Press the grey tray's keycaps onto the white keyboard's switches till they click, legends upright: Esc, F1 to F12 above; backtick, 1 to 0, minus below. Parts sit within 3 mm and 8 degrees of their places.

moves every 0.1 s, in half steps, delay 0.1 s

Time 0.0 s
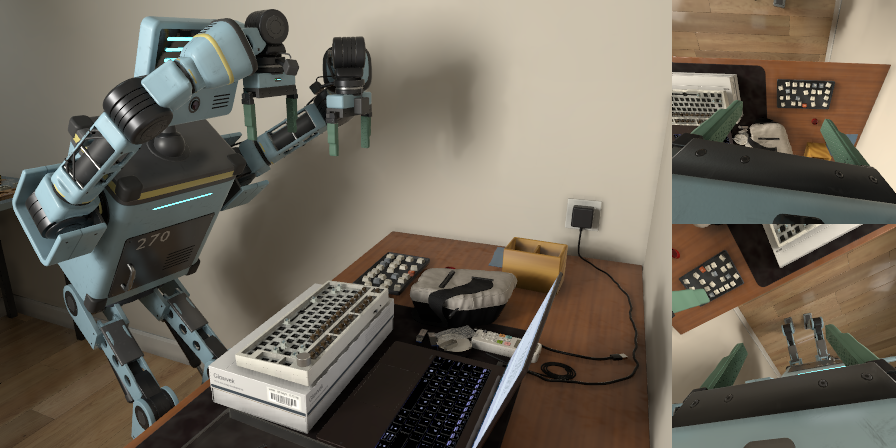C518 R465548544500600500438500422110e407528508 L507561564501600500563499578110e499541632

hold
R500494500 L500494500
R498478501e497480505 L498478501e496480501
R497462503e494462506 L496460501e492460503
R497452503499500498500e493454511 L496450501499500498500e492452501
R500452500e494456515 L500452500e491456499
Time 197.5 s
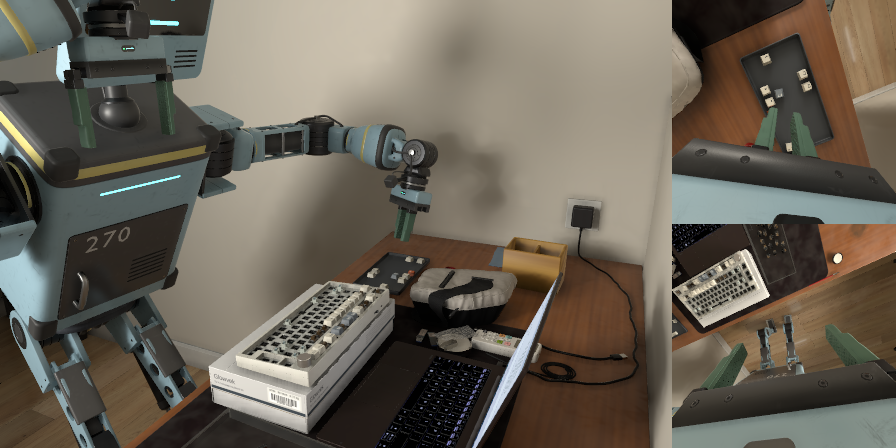C518 R430531434501600499439500421110e372513397 L539621576479597486452502587020e485560622

L527556582497464505500
L521552556500466506500
L515544531499472504500
L508536518499480503500
L503524508501488502500
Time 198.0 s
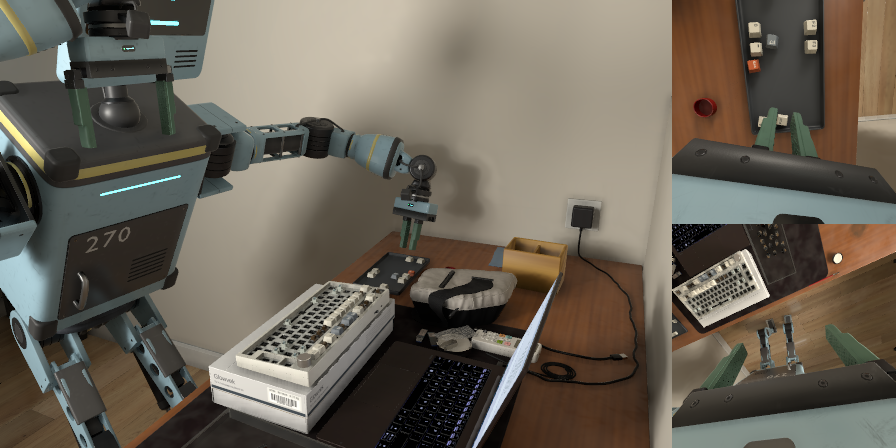C518 R430531434501600499439500421110e372513397 L545635593480595478427501569020e484561623

L501514502
L500508500
hold
hold
hold
hold
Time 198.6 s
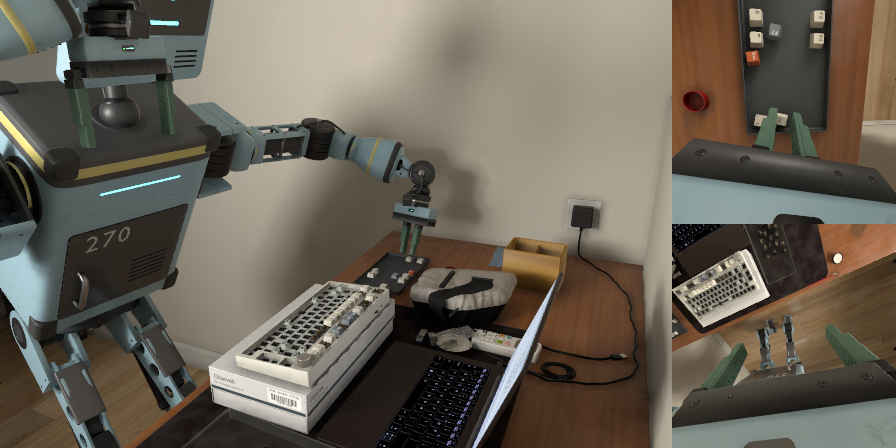C518 R430531434500600499439500421110e372513397 L545638594480595477425500566020e484562623

L502510499
L502520499500502500500
L500520500
L500514500
L500510500
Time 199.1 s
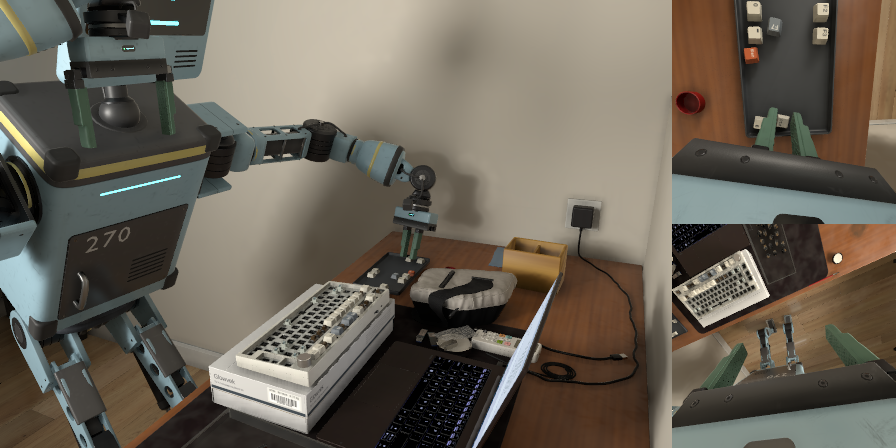C518 R430531434500600499439500421110e372513397 L545641593480595478426500567020e485563622

L500506500
hold
hold
L500500500500500500497
hold
hold
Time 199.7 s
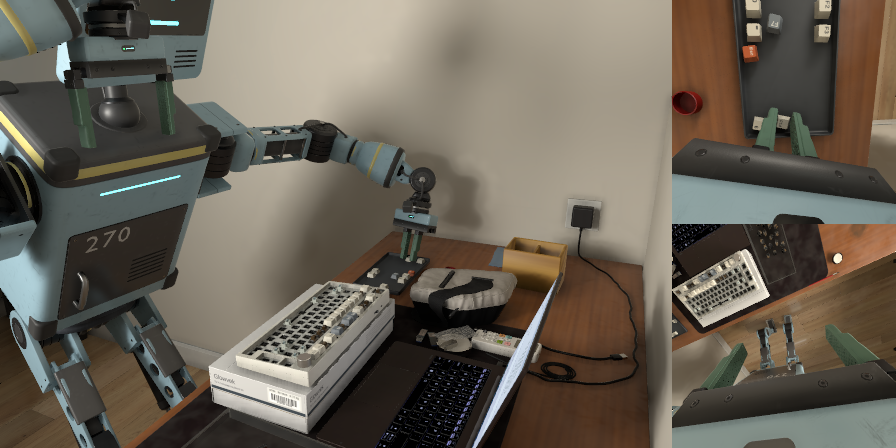C518 R430531434500600499439500421110e372513397 L545642593480595478426500567017e485563621

L499500498500500500497
hold
L500500500
hold
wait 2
L499488498
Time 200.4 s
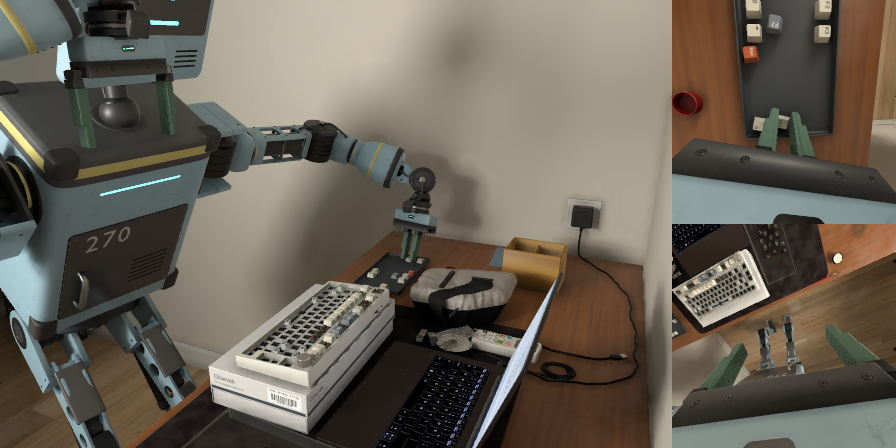C518 R430531434500600499439500421110e372513397 L545642593480595478426500567016e485563621

L497474492
L490462476500498500500
L484454457
L475448430500496500500
L468446410
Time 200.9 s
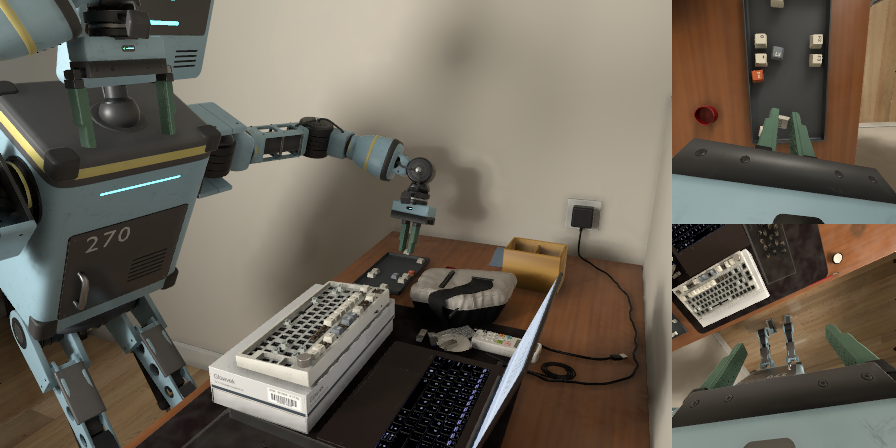C518 R430531434500600499439500421110e372513397 L542632584481595477424500565016e483560624

L462452399498496501500
L463458394497494499500
L462464393499494498500
L461468391500496500500
L459472389498496501500
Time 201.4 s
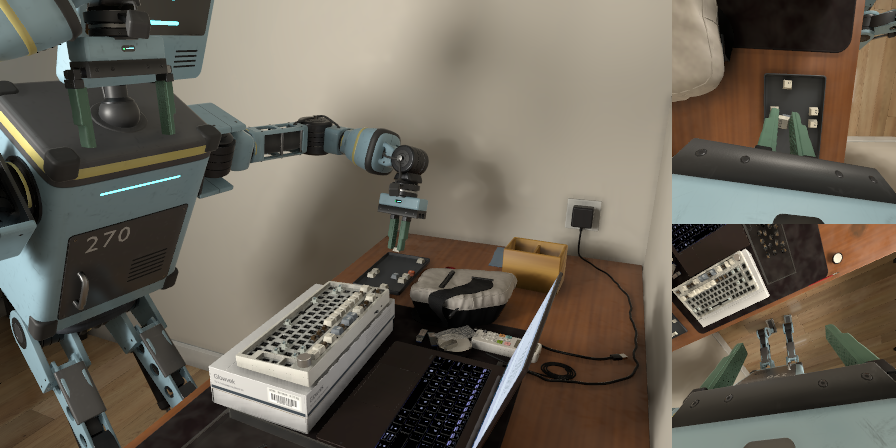C518 R430531434500600499439500421110e372513397 L531620555483596476421502562016e485560622

L459474389498494501500e535506465
L461474389498494501500e540502455
L461476389499496498500
L459480389499496498500
L460482387498494501500
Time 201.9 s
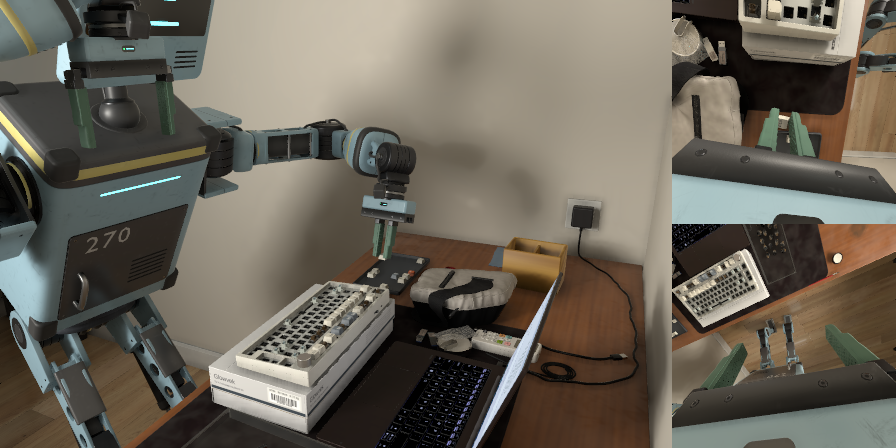C518 R430531434500600499439500421110e372513397 L520613525485595474419503558016e496562609

L460484387498494501500
L461484389499494498500
L458486387499496498500e538498411
L458488387497496499500
L460488387497494499500
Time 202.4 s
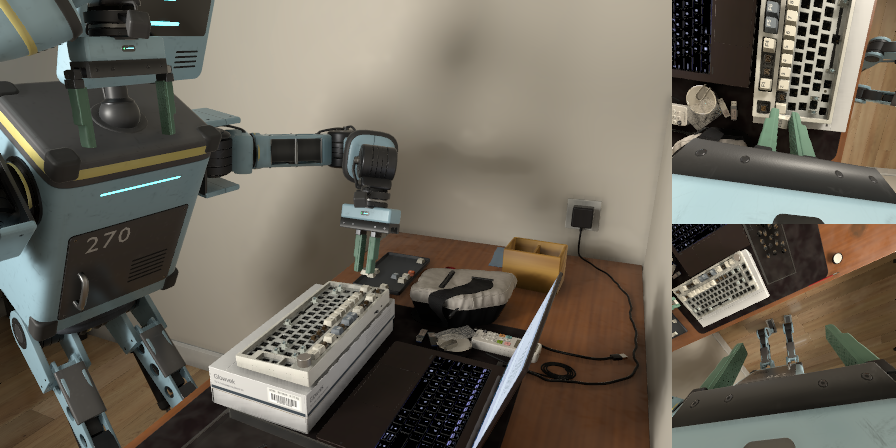C518 R430531434500600499439500421110e372513397 L508609494487595473416504554016e506563585

L460492387
L460494387500496500500
L460496387498494501500
L458500387497494499500e497494391
L459504391
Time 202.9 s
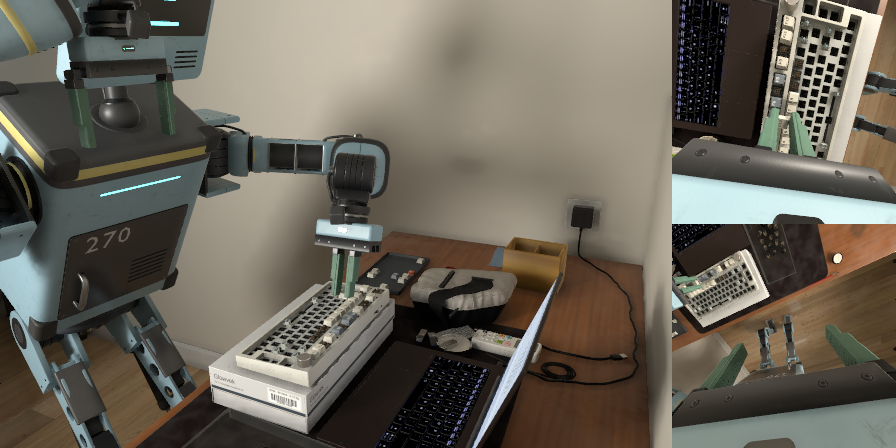C518 R430531434500600499439500421110e372513397 L497608463488595471413504550016e509564555

L466508406497496499500
L474514429497494499500
L483516451
L490516470499498498500
L495514485
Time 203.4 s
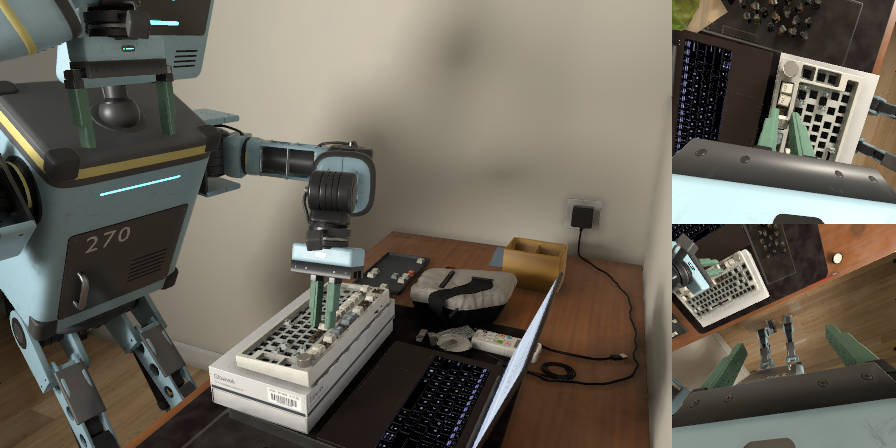C518 R430531434500600499439500421110e372513397 L490611445490595470412506547016e506564539

L497510492
L499508498
hold
hold
hold
L500500500
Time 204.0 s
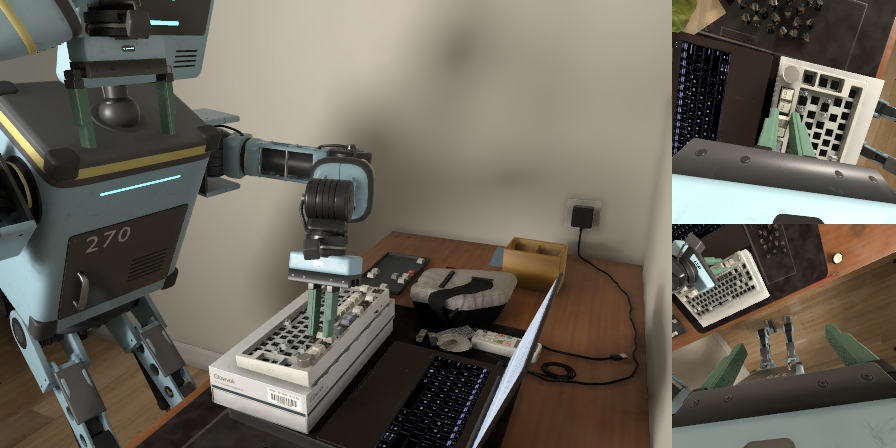C518 R430531434500600499439500421110e372513397 L490613444491595470412506547016e505566537

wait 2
L499508498
L501518497501498502500
L502518499
L502514499
L500510500
L500506500500500500503
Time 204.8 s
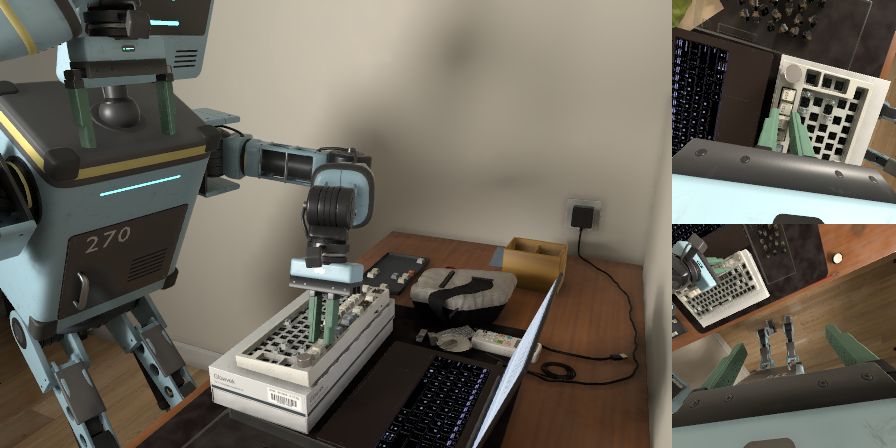C518 R430531434500600499439500421110e372513397 L490617444490595470411505546016e505567537

L500502500
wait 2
L500500500
hold
L500498500
L501490502
L501482502
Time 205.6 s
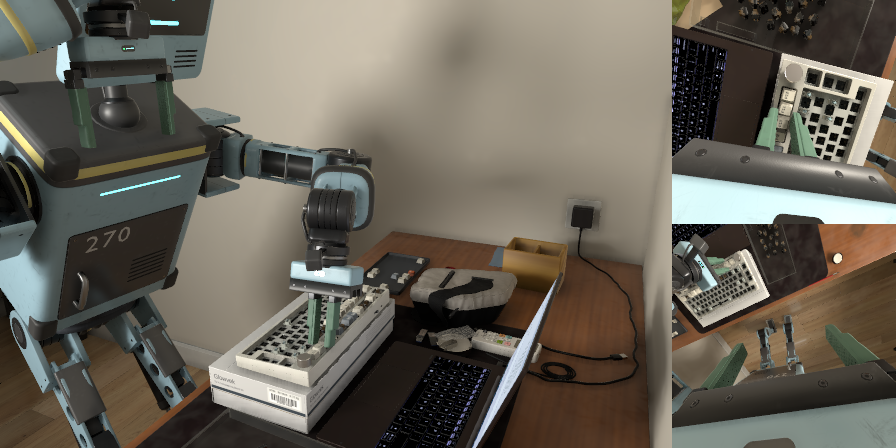C518 R430531434500600499439500421110e372513397 L490617444490595470411505546019e505568537

L501486502
hold
hold
L500500500500500500481
hold
hold
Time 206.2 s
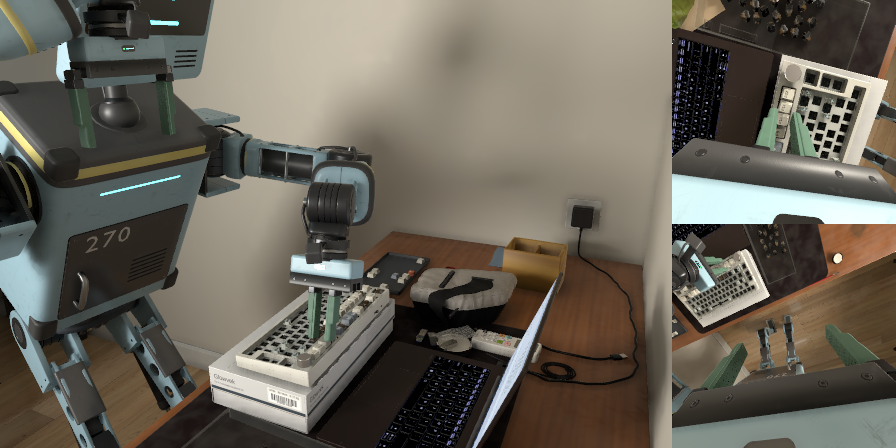C518 R430531434500600499439500421110e372513397 L490615444490595470411505546009e505567537

hold
L500502500
L500506500
L500512500
L499518498
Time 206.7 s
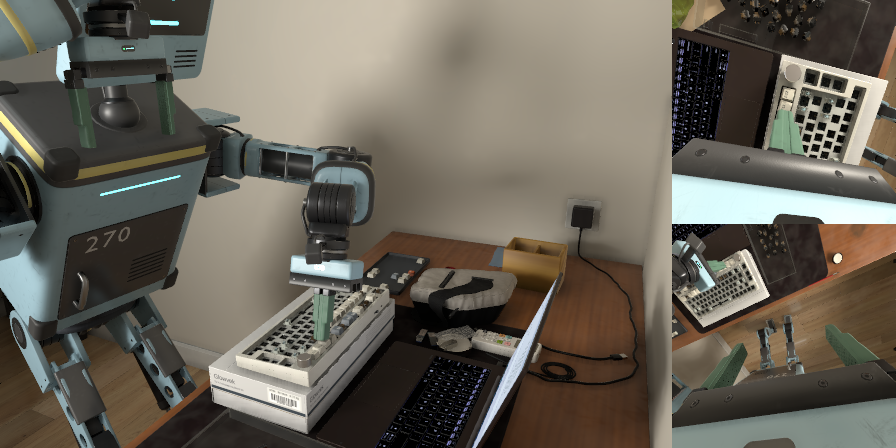C518 R430531434500600499439500421110e372513397 L490615444490595470411505546000e505567537

L499522498
L499526498
L499532496
hold
hold
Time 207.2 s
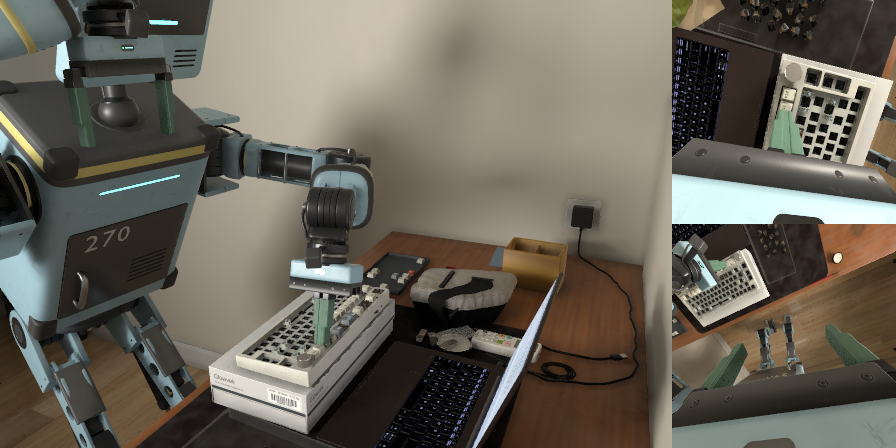C518 R429531435501600499439500421110e372513397 L490617444491595469411506546000e505568537

hold
L499506496
L499484498
L501470502
L504466513
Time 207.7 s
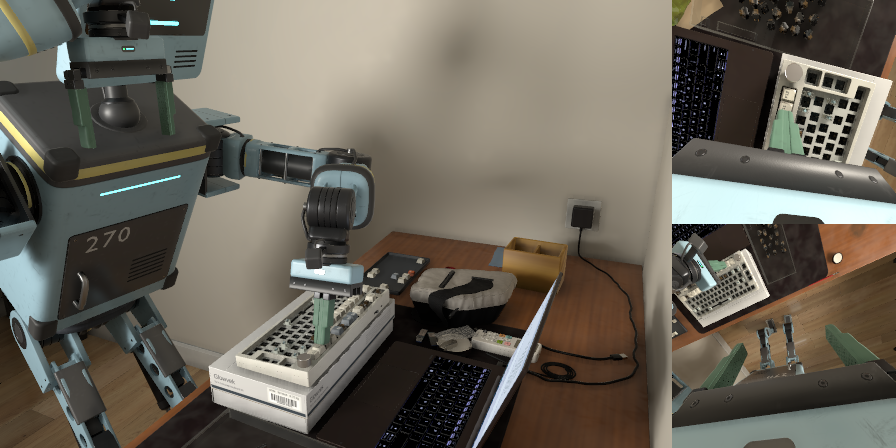C518 R430531434500600499439500421110e372513397 L490616443490595471411505546000e505567537

L515472537500490500500
L526476559503480501518e517480556
L537482585505470503500
L546488605507462502500
L549494614507460502500
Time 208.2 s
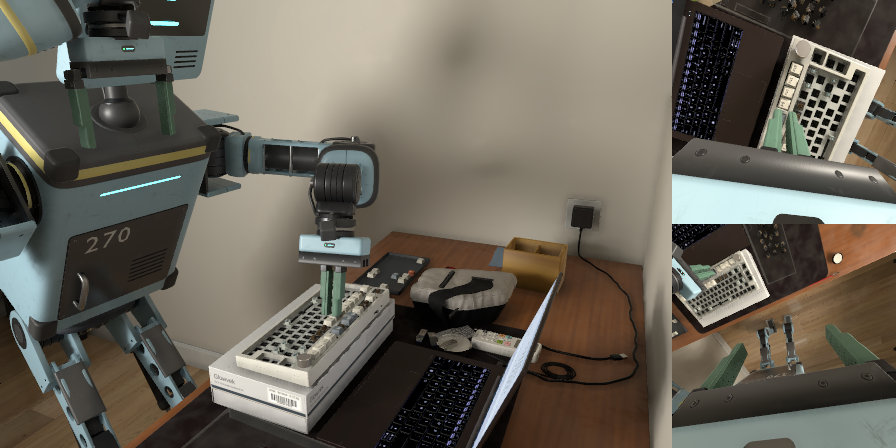C518 R430531434500600499439500421110e372513397 L497609459494596471405503530018e509562555

L549500616505460503500
L549506614504458501500
L549510614504458501500e486494608
L548514617504460501500e478496604
L549516616504460501500e472496604
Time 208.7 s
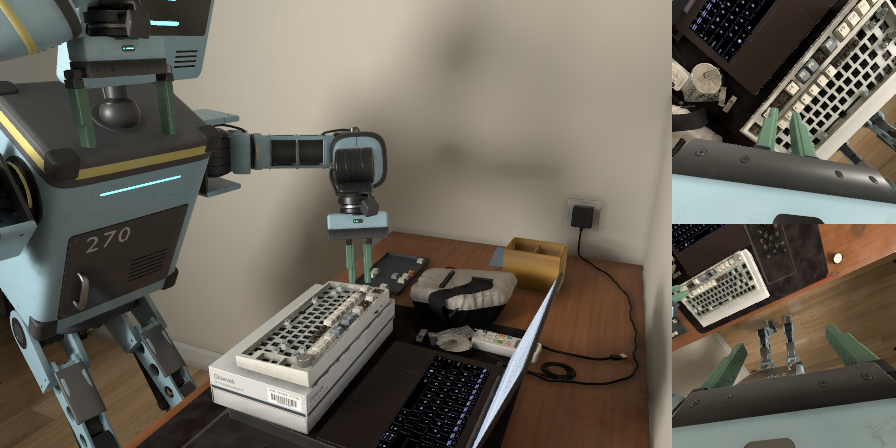C518 R430531434501600499439500421110e372513397 L511609491504597475400502491018e507562585

L549520616503458501500
L549520614500458500500
L547524615499460498500
L546528613499460498500
L546532613499458498500
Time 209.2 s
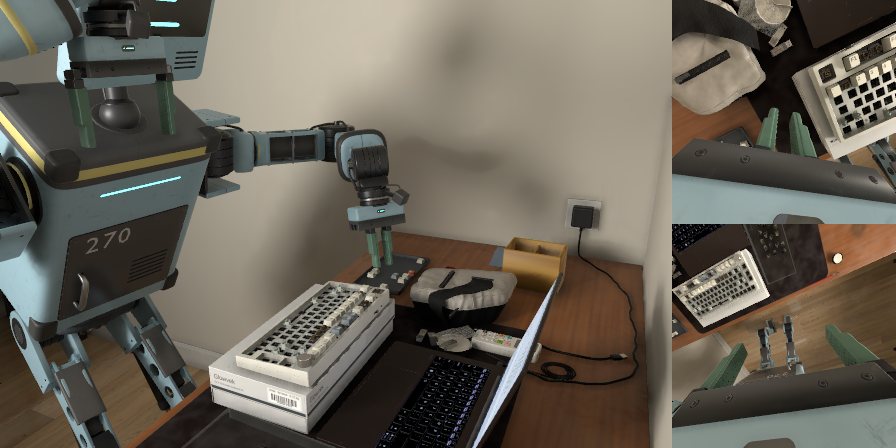C518 R430531434501600499439500421110e372513398 L523614519512597478410502457018e497562606

L546536613499458498500
L545544609497460499500
L543552604497460497500
L535554585497460497500
L525550561495464497500
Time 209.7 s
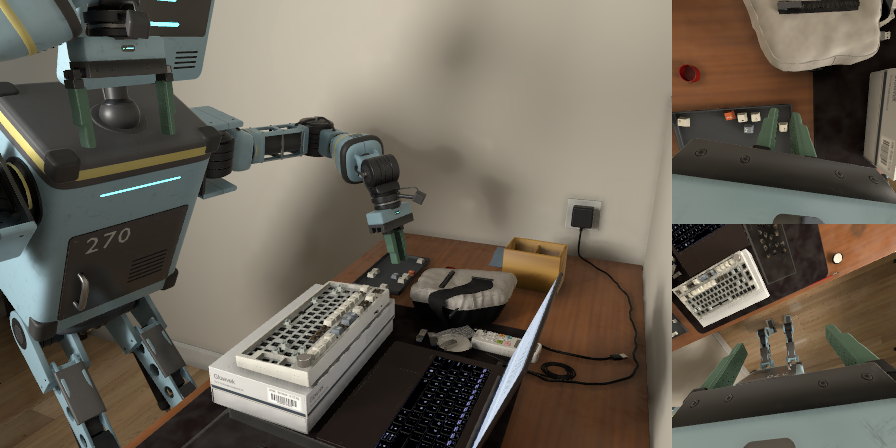C518 R430531434501600499439500421110e372513397 L535626549521596483433502426018e483560624

L514542535497472497500
L509532520497478497500
L503522508497488499500
L501514504499496498500
L502508499
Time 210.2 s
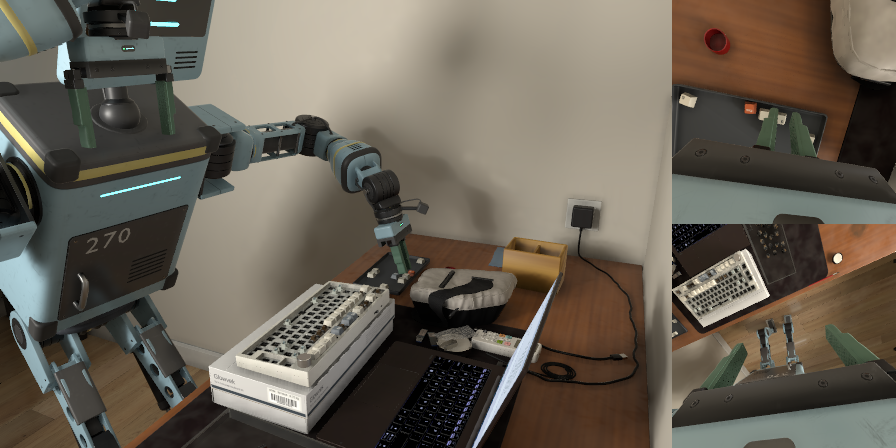C518 R430531434500600499439500421110e372513397 L539636559527595485452500412018e480560626

hold
hold
hold
hold
L498510501501500502500
L498520501
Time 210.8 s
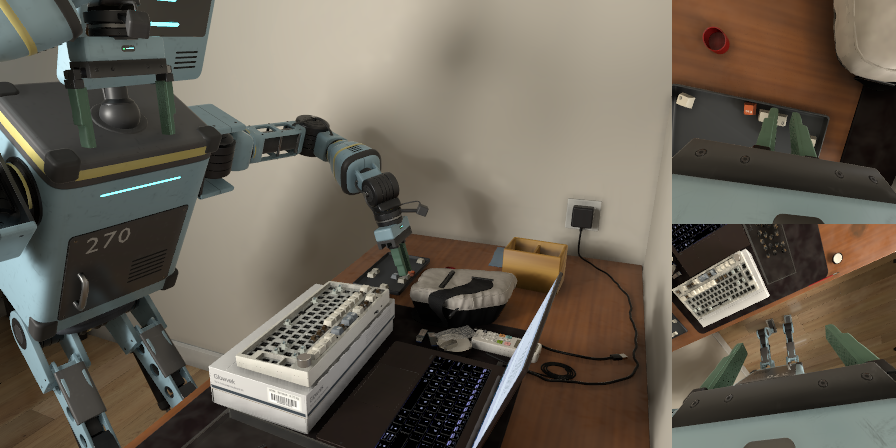C518 R430531434500600499439500421110e372513398 L539638559527595485452500412018e481560626

L500520500
L502514499
L500510500
L500506500
L500504500
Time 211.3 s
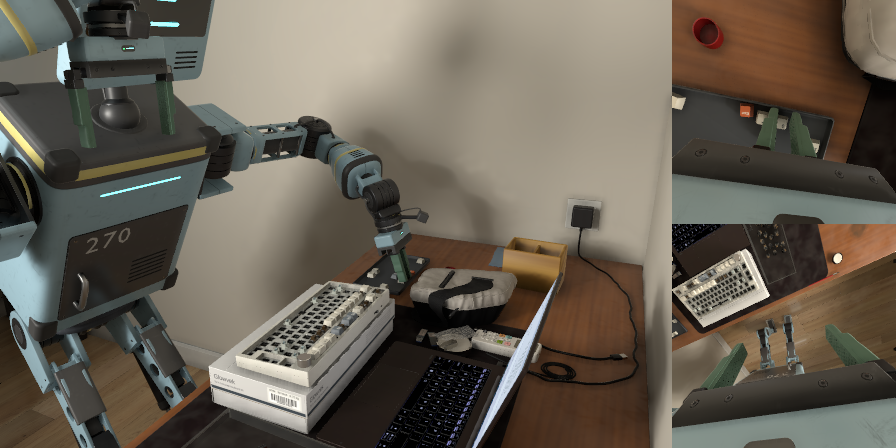C518 R430531434500600499439500421110e372513397 L539641559527595485452500412018e482561625

hold
hold
L500500500500500500497
hold
L500500500500500500497
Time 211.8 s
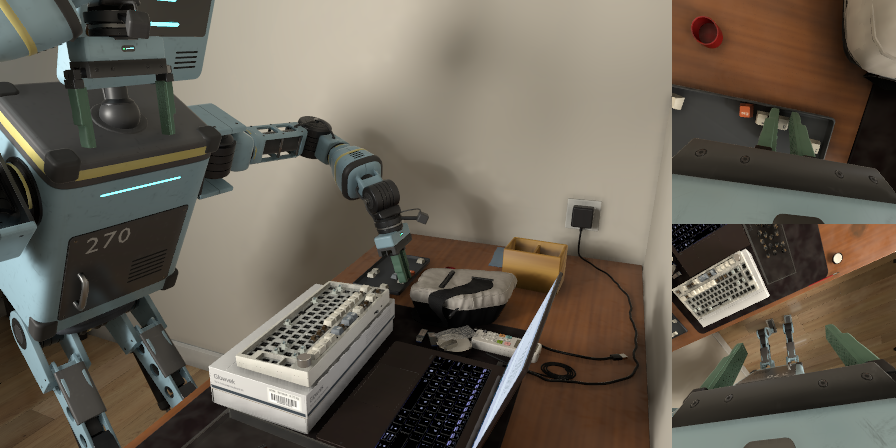C518 R430531434500600499439500421110e372513397 L539642559527595485452500412015e482561625

hold
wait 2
L497488499
L496474495500502500500
L491460480507520502500
L483448461513540502500
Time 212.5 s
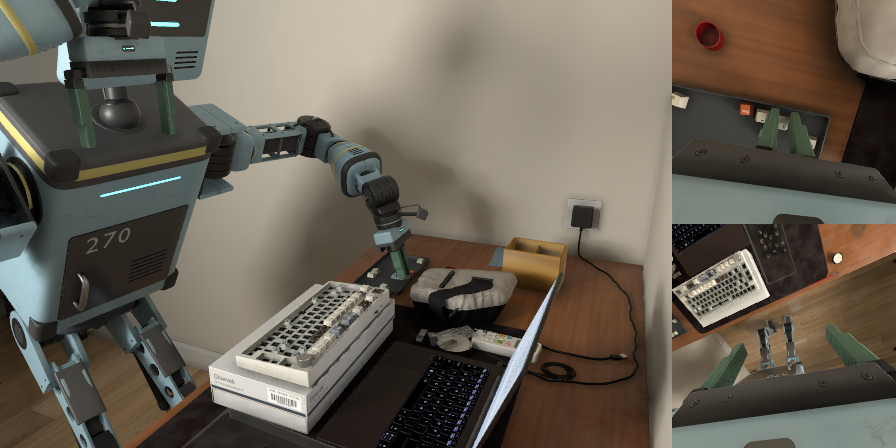C518 R430531434500600499439500421110e372513397 L538636557526596486447501415015e482561625

L470442434520560502500
L459442415522574503500e546506455
L452446402523580505500e556504439
L449452399521580506500e560500427
L447462398520582508500
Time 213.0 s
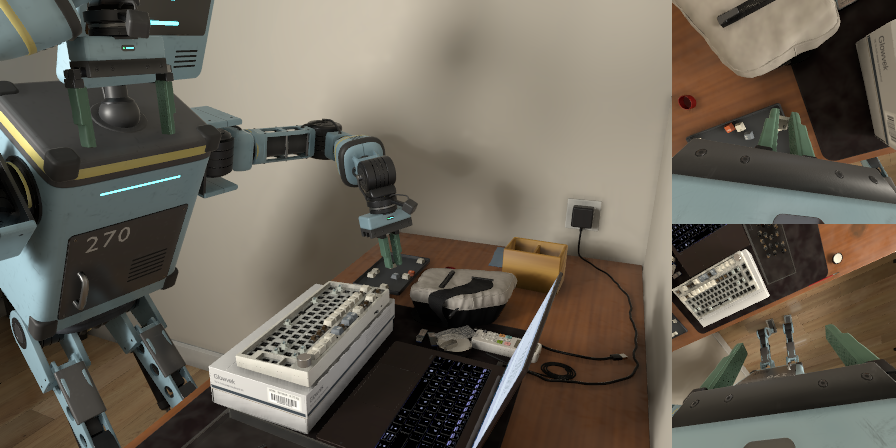C518 R430531434501600499439500421110e372513397 L529623537517598490409512461015e490562616

L447464398518582509500
L446468396513582508500
L446472396511582509500
L447476398510582511500
L447478398508582512500
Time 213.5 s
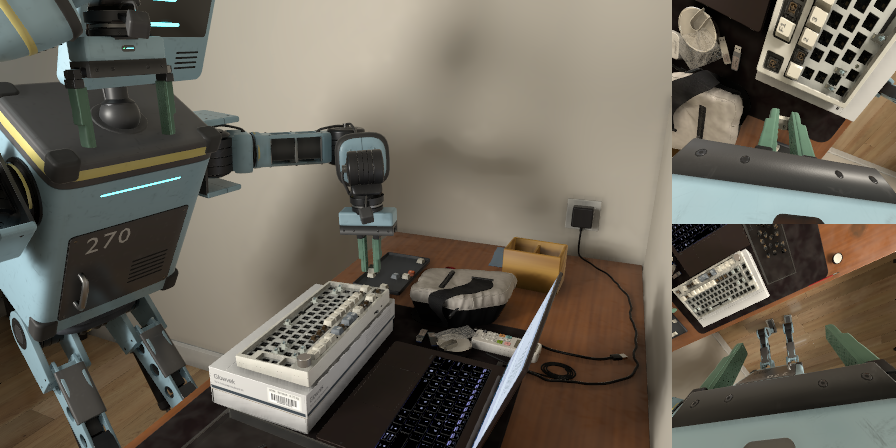C518 R430531434500600499439500421110e372513398 L514614509504600497408505538015e505562591

L445480400506582513500
L445482400504582513500e512490384
L447486400501582516500e503490383
L449490399499582517500
L450496401497582518500
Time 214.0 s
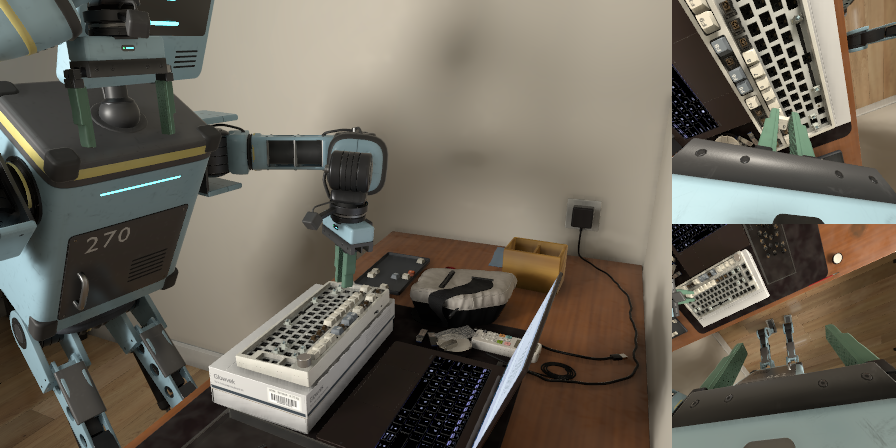C518 R430531434500600499439500421110e372513397 L499609482491600504461493592015e509560559

L451500405496580518500
L461506420494576519500
L469512439491572518500
L480516460492560515500
L490518476493544511500
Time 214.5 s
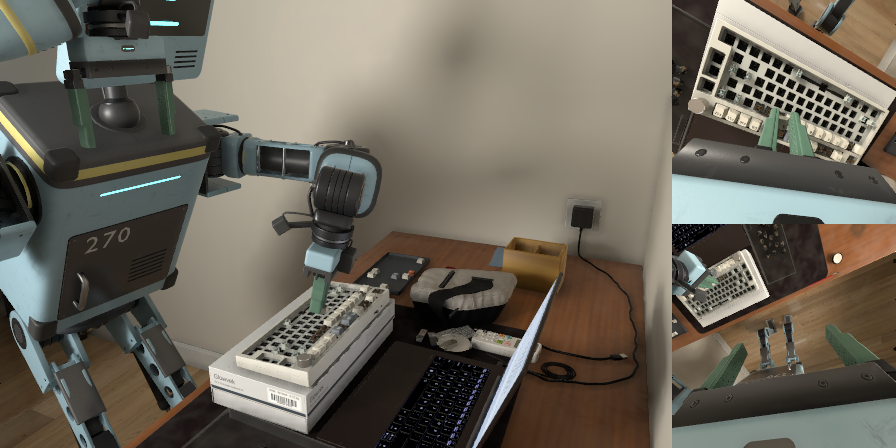C518 R430531434500600499439500421110e372513397 L488610460480597510532496595015e504563533

L496516487496524506500
L498512494
L499506498
L500504500500500500500
hold
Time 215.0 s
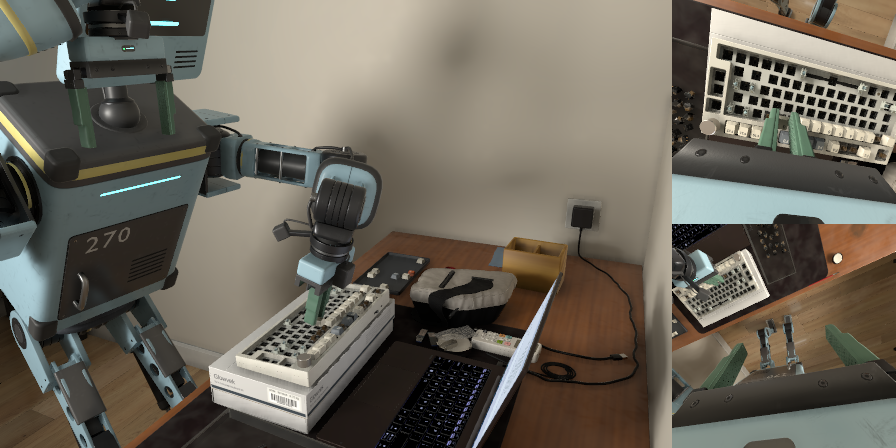C518 R430531434500600499439500421110e372513397 L487613458478597512547500588015e502565528

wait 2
L499502498
L499504498
L497510499
L500514500
L500514500
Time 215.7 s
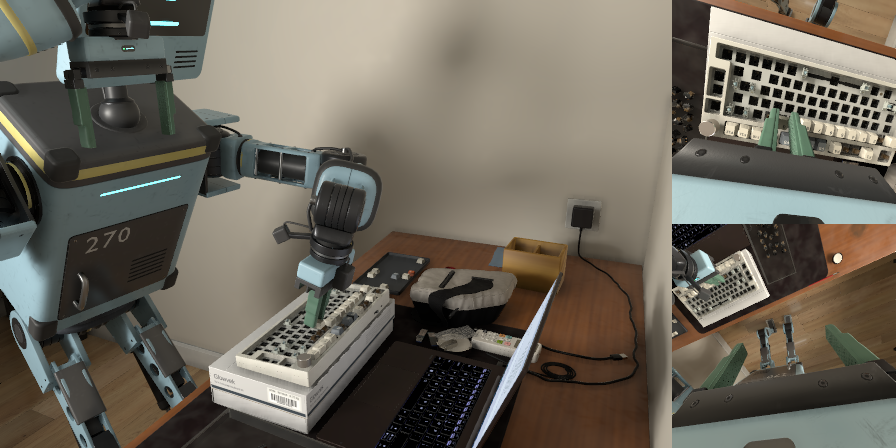C518 R430531434500600499439500421110e372513397 L486615457478597512547500588015e502566528

L500512500
L500510500
L500506500498500501503
L500504500
L500502500500500500500
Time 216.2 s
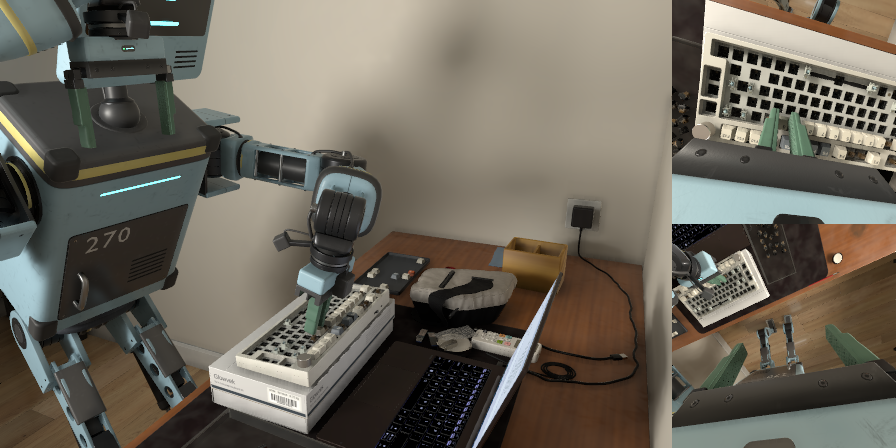C518 R430531434500600499439500421110e372513397 L486618457478597511547500588017e502567528

hold
hold
hold
L502498499
L502492499
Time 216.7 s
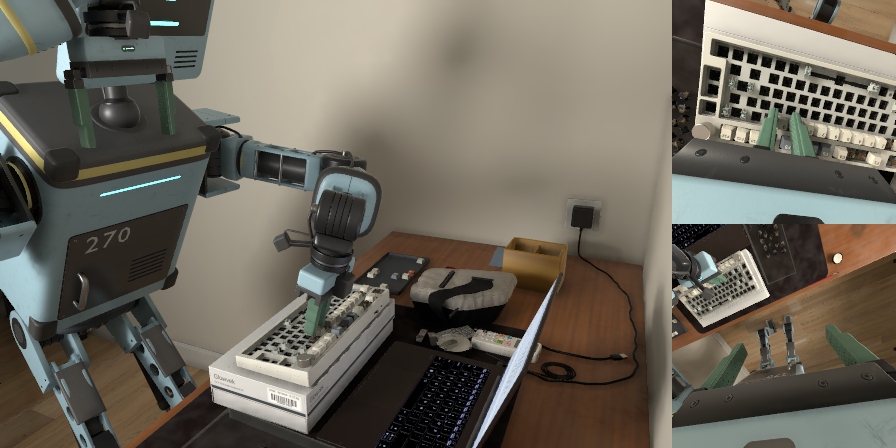C518 R430531434500600499439500421110e372513397 L486618457478597511547500588018e502568528

L504484499
L502488499
hold
hold
hold
L500500500500500500482
